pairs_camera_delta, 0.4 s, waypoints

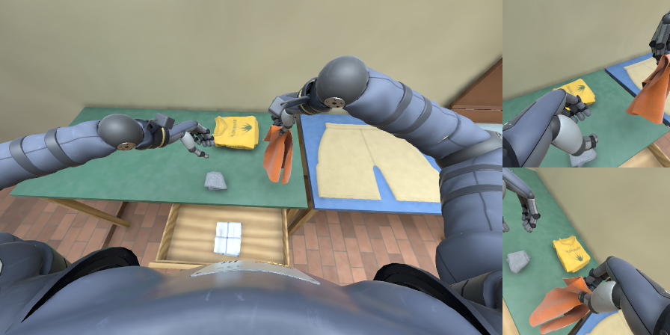R 84 -107 478, 0 53 85, -42 -77 48, 0, tips 15 41 124, 21 56 126, 4 56 125, -13 50 122, -27 51 109. L -135 -59 523, 51 53 68, -17 84 -52, 33, tips 15 -23 124, 21 -71 125, 4 -71 125, -13 -71 121, -27 -73 110. Base. Head 3 58. Camera 1526, 0 -53 -85

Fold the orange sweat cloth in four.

R: position x=-5 y=-3 z=-4 rotation rx=+0.0 ry=-8.6 rz=-13.3 grip=+1 thumb thumb_x=+0 thumb_y=+5 thumb_z=-1 index index_x=+0 index_y=-4 index_z=-1 middle middle_x=+0 middle_y=-2 middle_z=-1 ring ring_x=+0 ring_y=+0 ring_z=+0 little little_x=+0 little_y=+0 little_z=+0 | L: position x=+17 y=+17 z=+17 rotation rx=+0.0 ry=-0.9 rz=-3.3 grip=+1 thumb thumb_x=+0 thumb_y=+0 thumb_z=+0 index index_x=+0 index_y=+1 index_z=+0 ring ring_x=+0 ring_y=+0 ring_z=+0 little little_x=+0 little_y=+0 little_z=+0 | head pan=-0.2 tilt=+0.0
